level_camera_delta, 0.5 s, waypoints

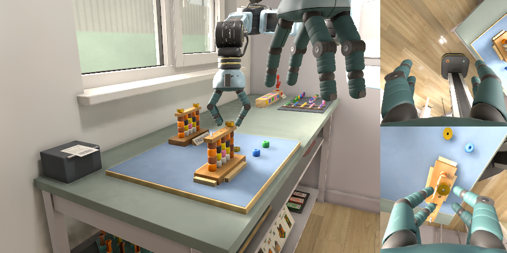R 98 189 755, -2 100 -8, 98 0 -21, 35, tips 18 -25 131, 19 25 131, -19 24 130, -19 -24 131. L 153 48 387, 0 100 0, -23 0 97, 112, tips 19 66 131, 19 -66 131, -19 -66 131, -19 66 131. Base. Camera 337, -1 26 97, 100 4 0

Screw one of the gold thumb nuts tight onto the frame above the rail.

R519499507500362500501t500500500i500499500m500501500r500498500 L500500500 B500500500
